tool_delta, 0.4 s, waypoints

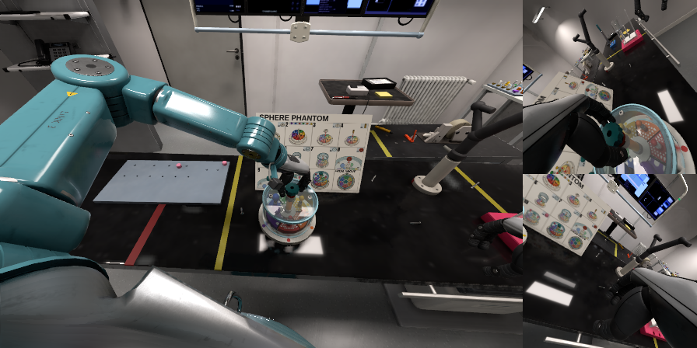R 442 359 128, -1 100 0, 39 0 92, 40, tips 15 19 125, 21 74 125, 4 75 125. L 89 396 328, 0 100 -2, -89 -1 -46, 45, tips 16 -17 124, 24 -76 125, 7 -77 126. Base. Head 23 45. Camera 559, 0 71 70, 100 0 0

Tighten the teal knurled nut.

R500500500500500500499t500500500i500500500m500500500 L500497498501500403501t500500500i500500500m500500500 E500500
